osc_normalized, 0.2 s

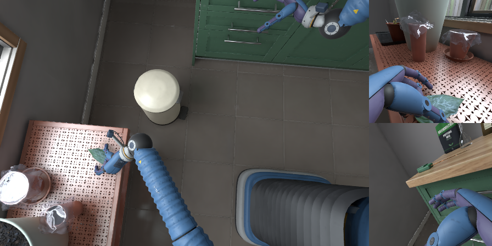R 415 -709 849, 93 13 -33, 14 -99 -1, 116, tips 15 -27 139, 23 111 142, 6 111 142, -11 111 137. L 962 -193 574, 68 -20 -71, -28 -96 0, 53, tips 15 6 142, 15 -88 142, 6 -34 80, -9 -31 71. Camera 615 -169 1501, 2 -21 -98, -100 -9 0

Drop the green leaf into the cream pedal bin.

[0.000, 0.000, 0.000, 0.000, 0.000, 0.000, -1.00, 0.000, 0.000, 0.000, 0.000, 0.000, 0.000, 0.000, 0.000, 0.000, 0.000, 0.000, 0.000, 0.004, -0.003, -0.020, 0.000, 0.000, 0.000, 0.09, 0.000, 0.000, 0.000, 0.000, 0.000, 0.000, 0.000, 0.000, 0.000, 0.000, 0.000, 0.000]
